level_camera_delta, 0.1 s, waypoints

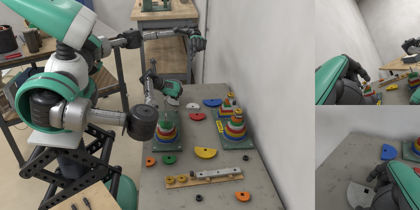R 44 665 1079, 2 85 52, 100 0 -3, 35, tips 15 13 124, 16 81 125, 6 43 74, -10 40 66, -22 39 59. L 145 482 1119, -17 66 -73, -17 71 68, 17, tips 15 -25 125, 16 -69 125, 7 -44 74, -10 -40 66, -21 -39 60. Base. Camera 1531, -3 56 83, 100 5 0

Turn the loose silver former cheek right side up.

R502509500500500500500t500500500i500499500m500500500r500499499l500501500 L500501499500500500501t500500500i500500500m500500499r500500501l500499499 B500500500
